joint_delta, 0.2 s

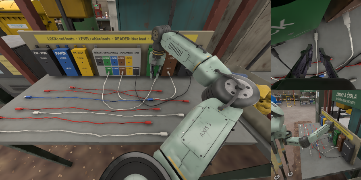R joints 58 109 -77 84 105 -102 55, 762 -130 73, 7 -3 -100, -42 -91 0, 21. Torso joints 522. Base. Head 0 42. Camera 240 0 408, 74 0 -67, 0 -100 0

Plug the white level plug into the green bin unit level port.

R501494498506496504502500 B500500500
